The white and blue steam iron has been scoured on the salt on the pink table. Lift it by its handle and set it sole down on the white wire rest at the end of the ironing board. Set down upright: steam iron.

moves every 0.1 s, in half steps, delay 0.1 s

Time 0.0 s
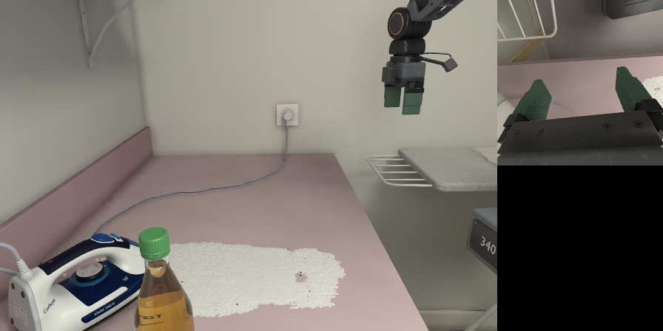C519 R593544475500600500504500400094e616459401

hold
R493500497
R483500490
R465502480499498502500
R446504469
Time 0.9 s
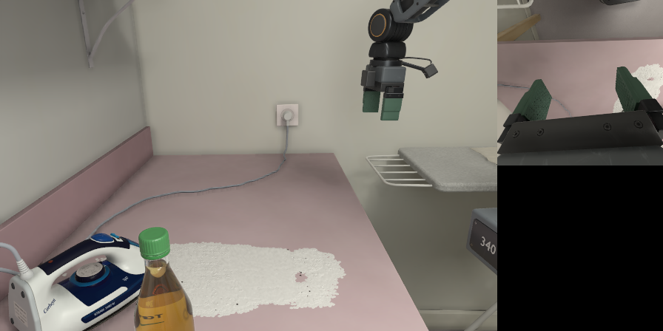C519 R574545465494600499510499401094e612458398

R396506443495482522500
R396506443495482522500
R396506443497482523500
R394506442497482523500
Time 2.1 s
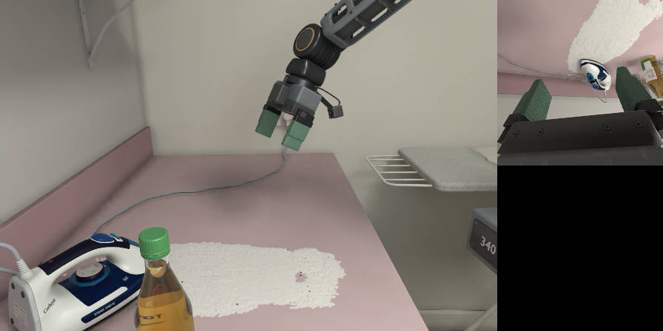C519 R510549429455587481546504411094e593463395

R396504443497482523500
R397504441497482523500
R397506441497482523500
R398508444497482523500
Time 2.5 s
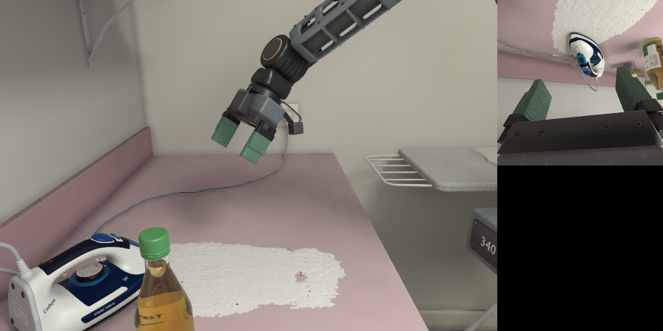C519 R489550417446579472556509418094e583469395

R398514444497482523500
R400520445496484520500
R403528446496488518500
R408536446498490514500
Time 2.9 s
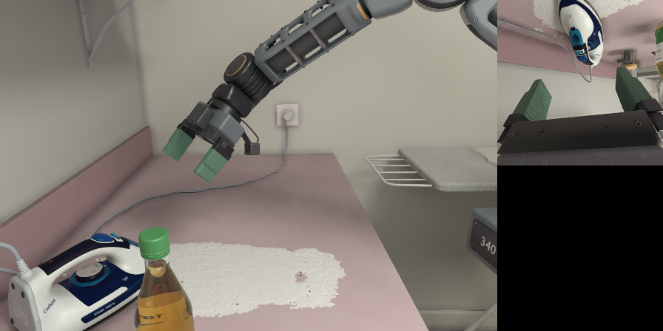C519 R468553405440571463564515425094e571480394

R418542453
R432544461
R451538472499500502500
R468528484
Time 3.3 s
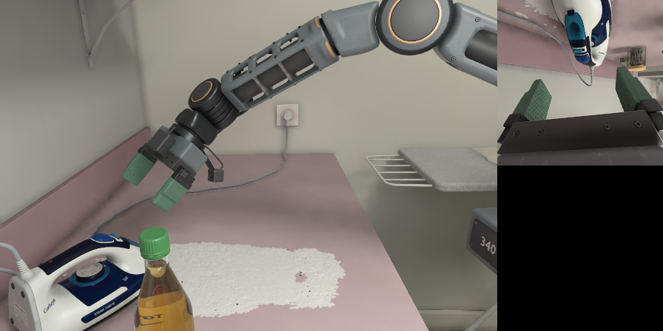C519 R452562395438568460566518427094e559495392

R484516493
R493508497
hold
hold
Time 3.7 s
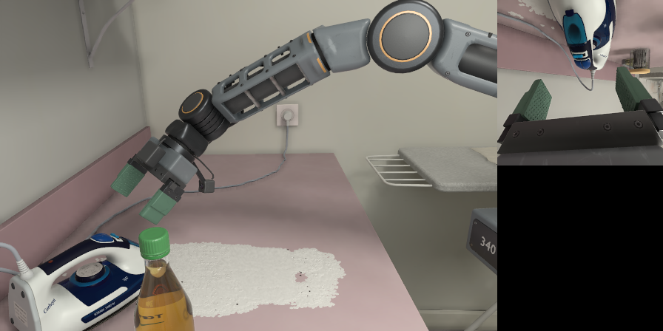C519 R449565393438567460566518427094e556500391

hold
R499502502500500500494
R493508495502500501500
R486516487504500502500
R476526476508500501494
R467536470510502502500
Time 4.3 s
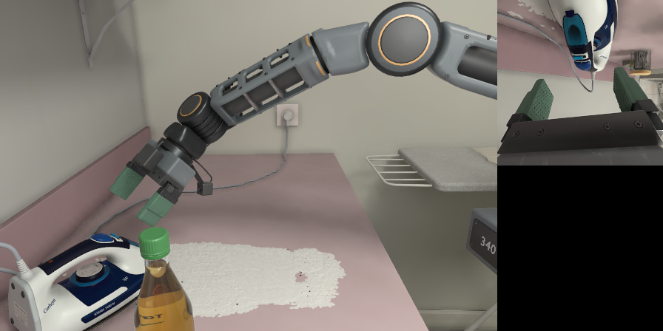C519 R448566392437567461566519427088e555502390

R460542467512502503494
R459544469510502502500
R466536474505500502494
R474530480
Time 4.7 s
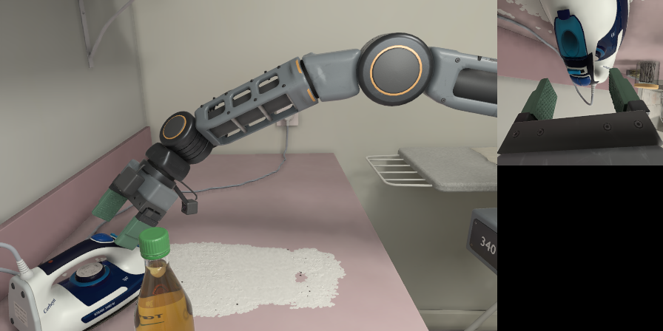C519 R440574386436569467565526428076e551513386

R479522488502500501494
R484516493
R491508496500500500496
hold
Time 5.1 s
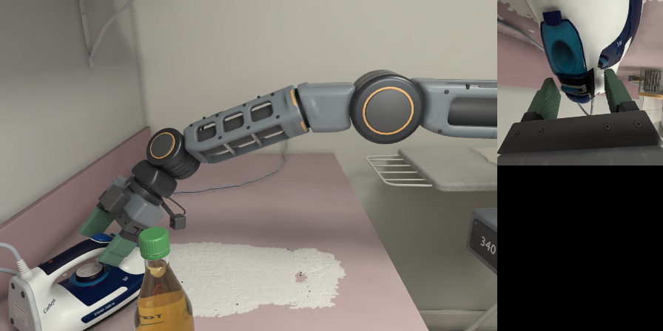C519 R435580383436569468565527429064e549525385

R500500500
R500500500500500500494
R500500500
R500500500500500500494
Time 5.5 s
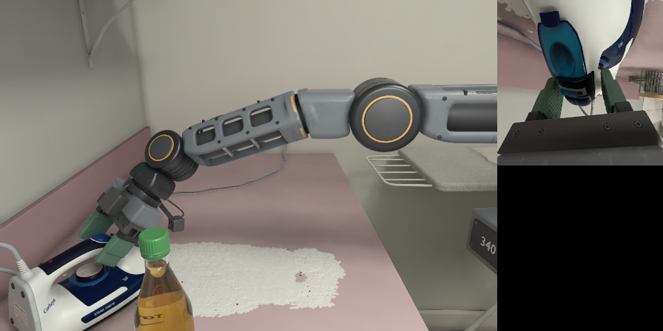C519 R435580383436569467565527429054e549527384

hold
R500500500500500500494
hold
R500498500500500500494
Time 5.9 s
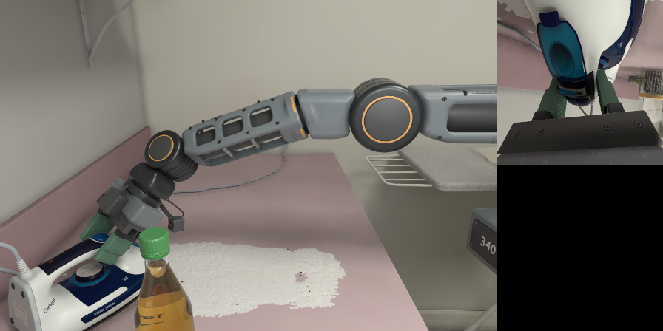C519 R435580383436569467565527429042e549527384

hold
hold
hold
R500500500500500500494
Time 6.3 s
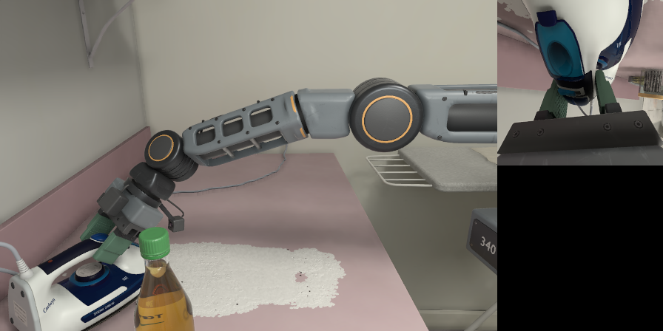C519 R435580383436569467565527429040e549527384

hold
hold
hold
R507500505
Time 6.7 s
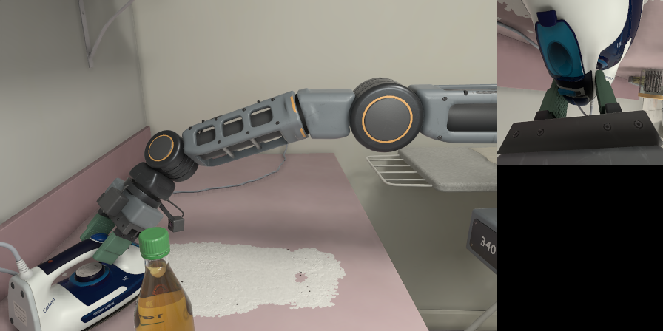C519 R435580383436569467565527429040e549527384

R514498508
R527498514
R538498519
R552498525
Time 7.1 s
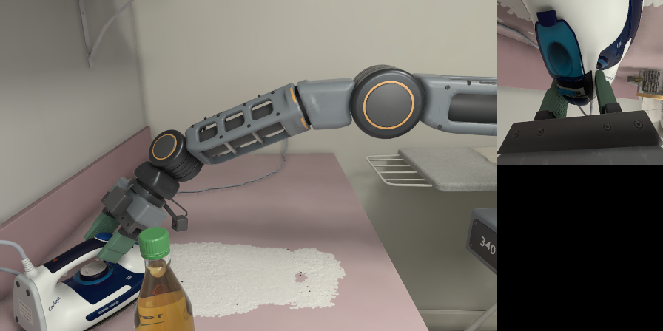C519 R437580384435569467565527429040e549520385

R560498528
R564498528
R563498530
R565498531
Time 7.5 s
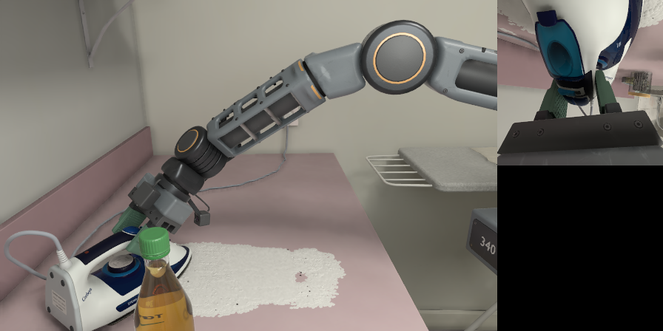C519 R448580389435569467565527429040e553506388

R565498531
R562498527
R560498527
R552498525
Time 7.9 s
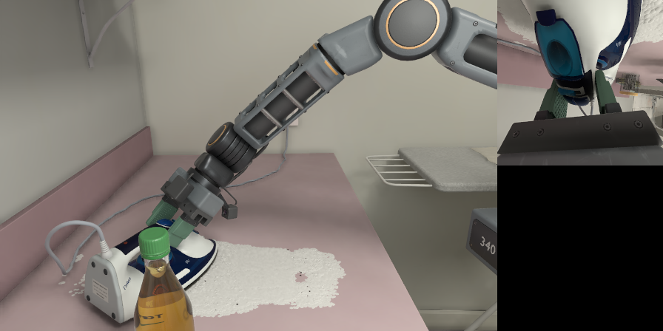C519 R461580395435569467565527429040e559495391

R545498522
R531496514
R522496510
R513496506
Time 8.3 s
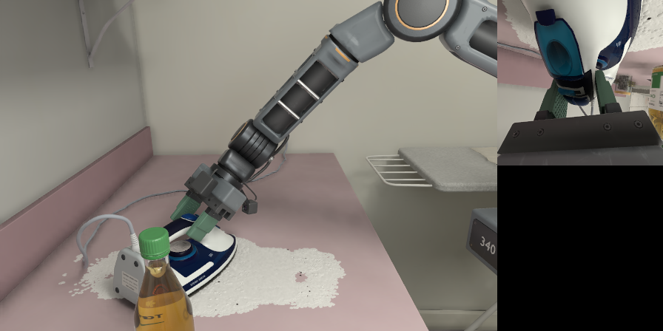C519 R470580399436569467565527429040e562490393

hold
hold
hold
hold
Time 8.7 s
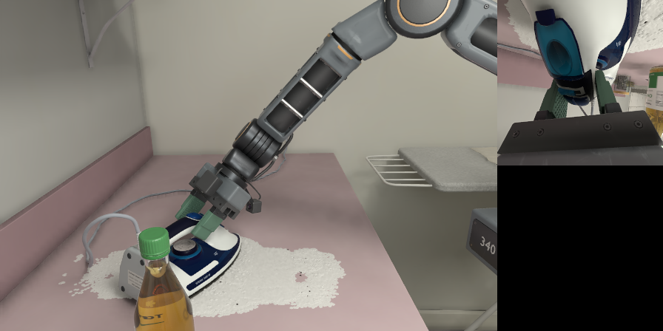C519 R471580399436569467565527429040e563489394

hold
hold
hold
hold
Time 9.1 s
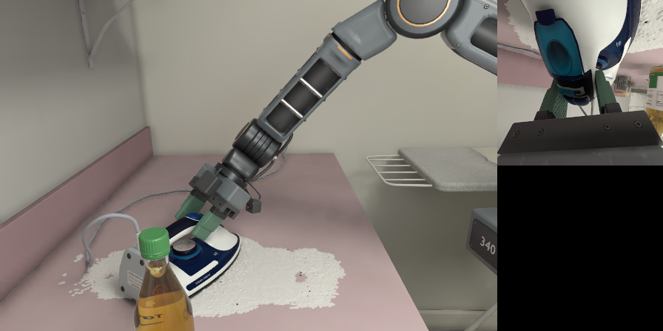C519 R471580399436569467565527429040e563489394

hold
hold
hold
hold
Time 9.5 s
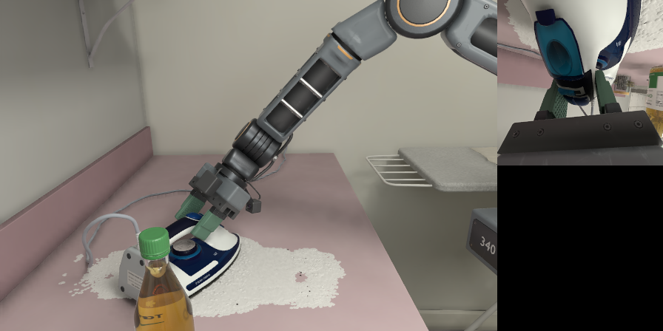C519 R471580399436569467565527429040e563489394

hold
hold
hold
hold
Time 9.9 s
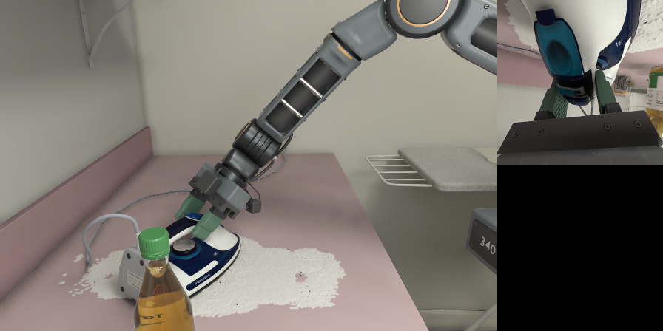C519 R471580399436569467565527429040e563489394

hold
hold
hold
hold
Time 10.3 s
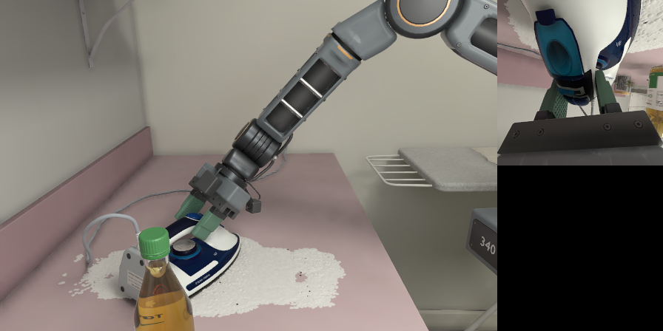C519 R471580399436569467565527429040e563489394

hold
hold
hold
hold
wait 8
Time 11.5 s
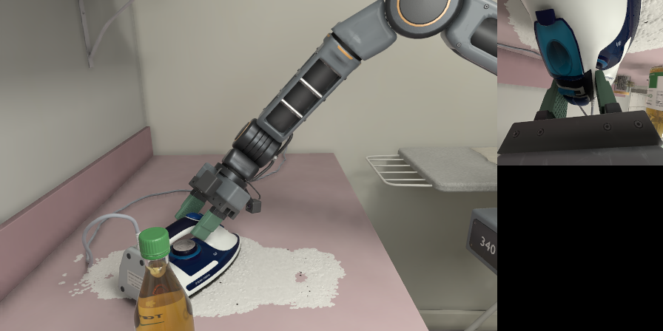C519 R471580399436569467565527429040e563489394

hold
hold
hold
hold
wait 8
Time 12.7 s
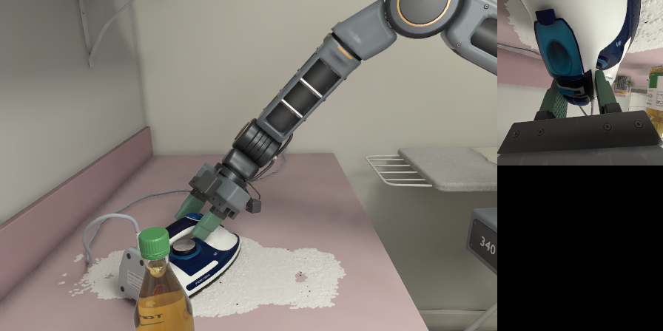C519 R471580399436569467565527429040e563489394

hold
hold
hold
hold
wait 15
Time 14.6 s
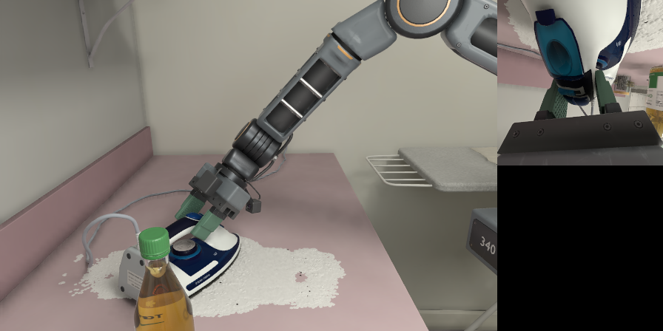C519 R471580399436569467565527429040e563489394

hold
hold
hold
hold
hold
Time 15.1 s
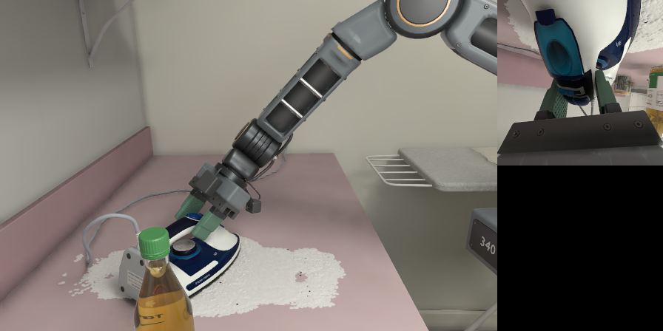C519 R471580399436569467565527429040e563489394

hold
hold
hold
hold
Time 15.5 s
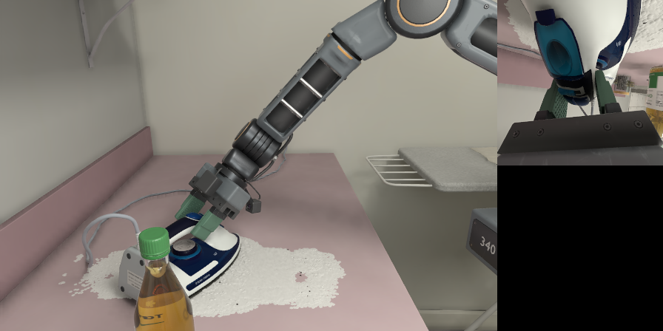C519 R471580399436569467565527429040e563489394

hold
hold
hold
hold
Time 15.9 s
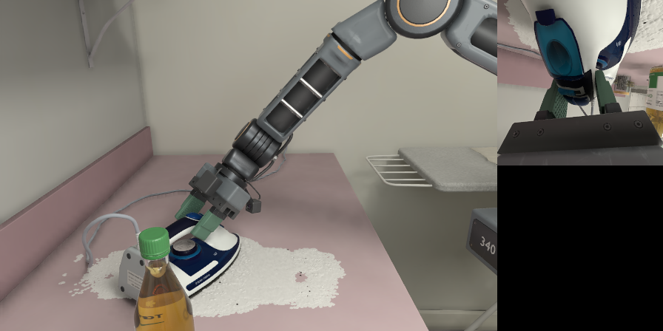C519 R471580399436569467565527429040e563489394

hold
hold
hold
hold
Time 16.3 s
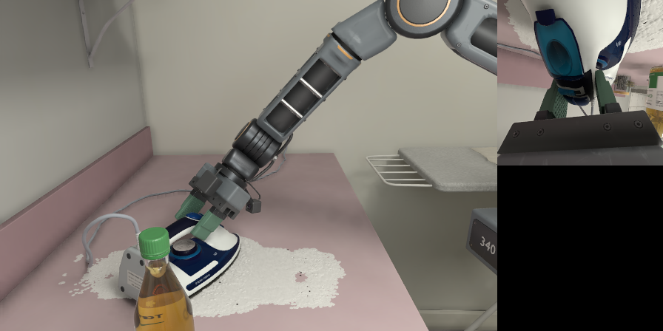C519 R471580399436569467565527429040e563489394

R502496501500500500526
hold
hold
hold
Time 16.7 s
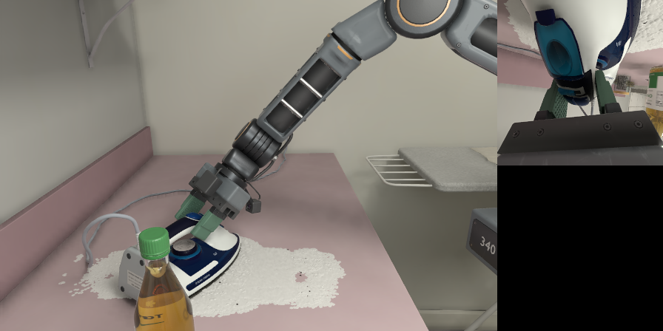C519 R471580399436569467565527429040e563489394

hold
hold
hold
hold
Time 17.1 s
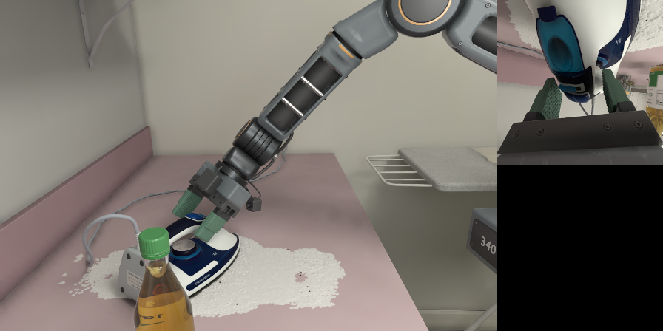C519 R471579400436569467565527429064e563489394

hold
R501502498502500496500
R499500497504500491500
R497498497509498484500
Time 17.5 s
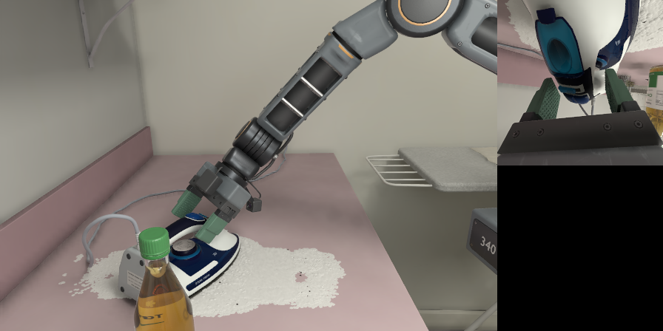C519 R472580399436570468565526429066e563489394

R498500495512498479500
R496500494513498475500
R496502494514498473500
R498502495517498471500
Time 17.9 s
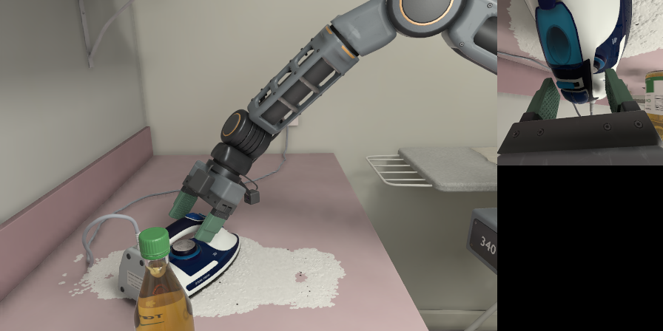C519 R471580398447580472570522432066e562489391

R498502495517496471500
R498504495517496471500
R498506495517498471500
R498506495518498469500
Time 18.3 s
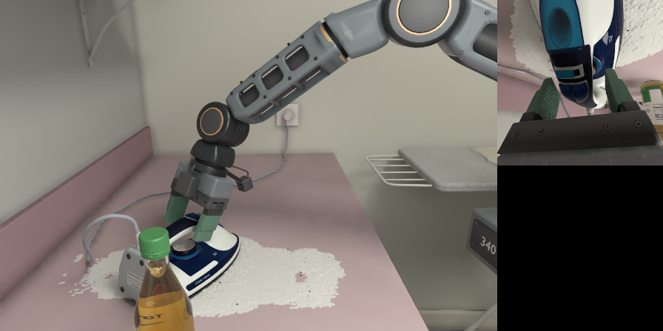C519 R470580397465592481575515436066e559493388

R498508495516498468500
R497510497516498470500
R497510497516498474500
R498506495513498480500
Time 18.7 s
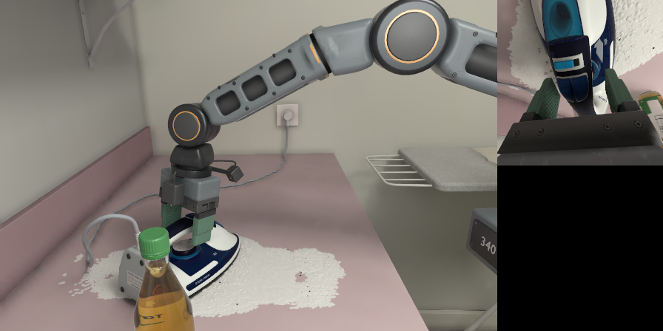C519 R470582396487599492579505438066e554502385

R499506497509498484500
R501504498505498489500
hold
hold
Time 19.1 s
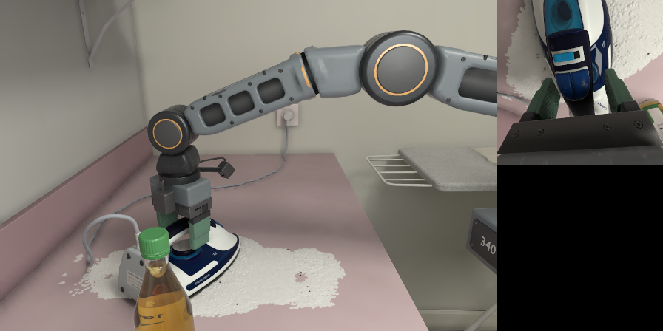C519 R470583396500600500580500440066e551511383

R500500500500500500460
R499500502500500500460
R500500500500500500460
hold
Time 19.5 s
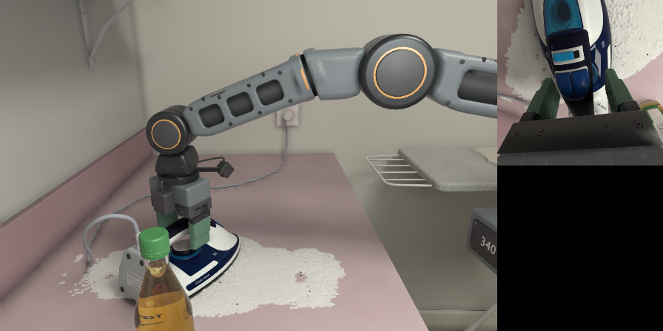C519 R470583396500600500580500440066e550512383

R500500500500500500460
R500500500500500500460
R500500500500500500460
R500500500500500500490
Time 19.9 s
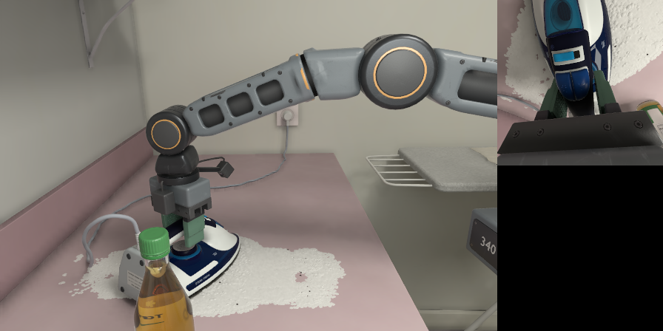C519 R470583396500600500580500440037e550511383

R500500500500500500490
R500500500500500500490
hold
hold
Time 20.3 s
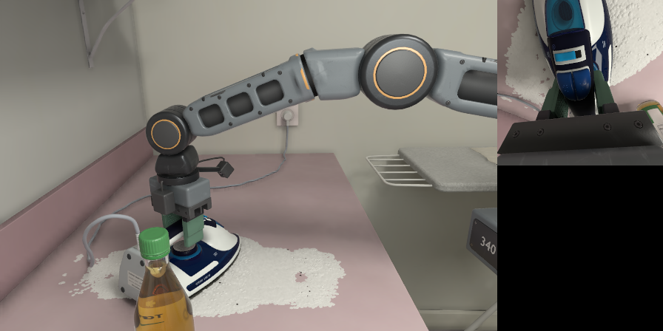C519 R470583396500600500580500440037e550512383

hold
hold
hold
hold
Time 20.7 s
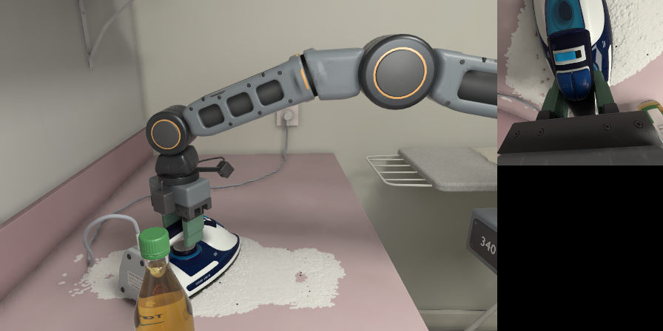C519 R470583396500600500580500440037e550512383

R500492500
R500482500
R500466500
R500452500
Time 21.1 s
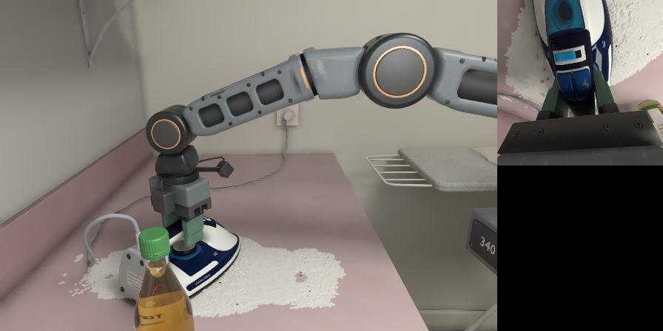C519 R470583395500600500580500440037e551511383

R500452500
R500456500
hold
hold
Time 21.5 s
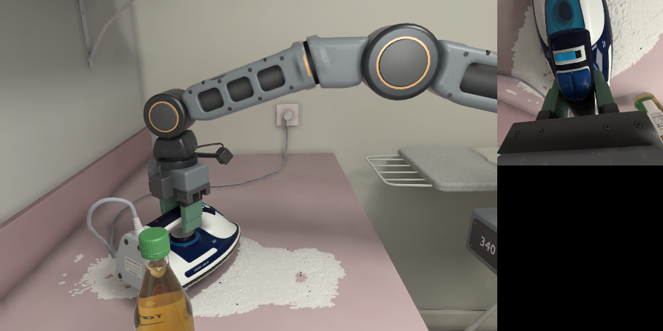C519 R469576395500600500580500440037e551508383

R502492501
hold
hold
hold
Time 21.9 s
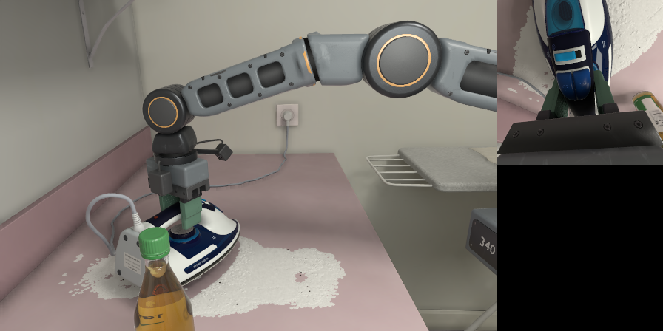C519 R469574396500600500580500440037e552508383

R502490501
hold
R503490499
hold
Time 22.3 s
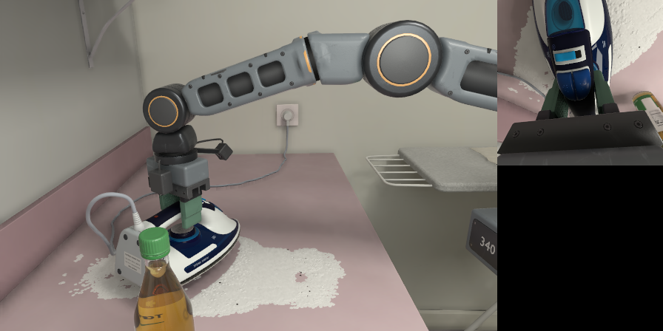C519 R469574396500600500580500440037e552507383

hold
hold
R508484508
R514478517
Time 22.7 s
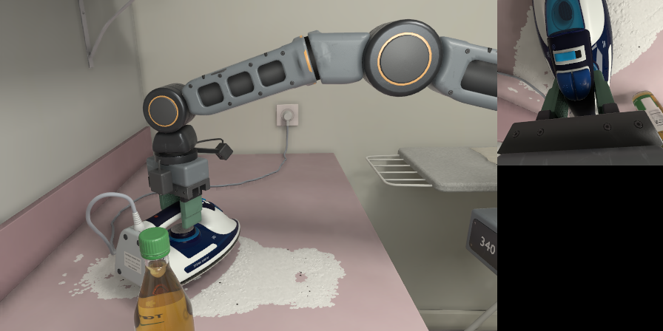C519 R469574395500600500580500440037e552507382

R526466531
R535458540
R547450556503496499500
R559452570503494499500
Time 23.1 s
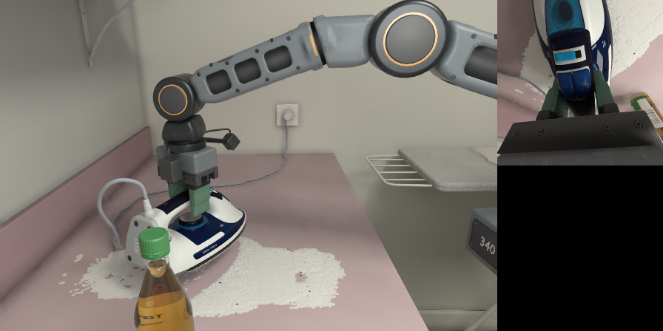C519 R474570401500600500580500440037e555500385

R568466578501492498500
R571480582501492498500
R575488583501490498500
R575490583501490498500
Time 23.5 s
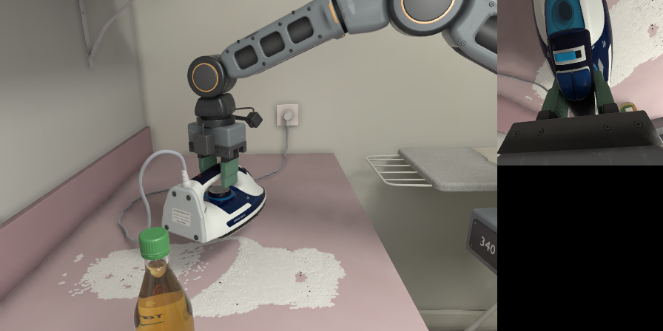C519 R487564417500600500583500445037e563487391

R577492582501490498500
R577492582503490499500
R576492580503490499500
R579490579501490498500
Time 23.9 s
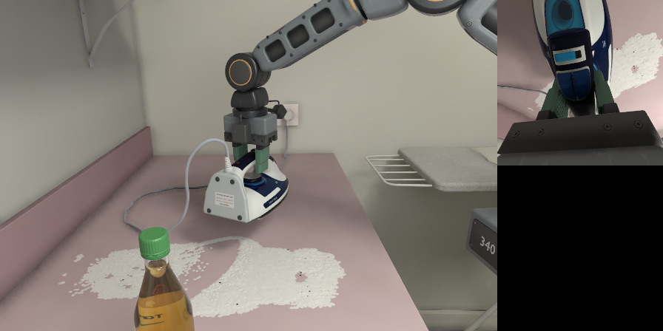C519 R503564434500600500588500452037e572480398

R581492579500490500500
R580492577502488501500
R582492576503488499500
R582492576501490498500
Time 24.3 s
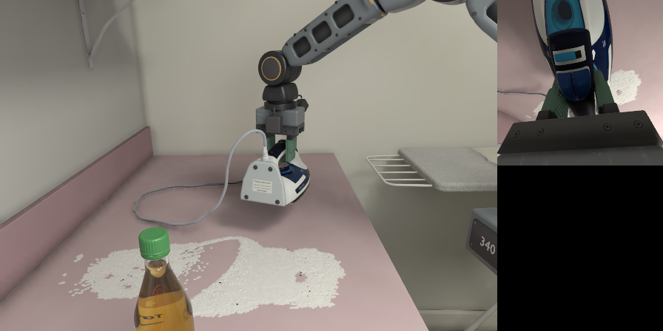C519 R519564450499600500591500459037e580476405

R583492574501490498500
R583492574503490499500
R586490573503490499500
R584490572501490498500
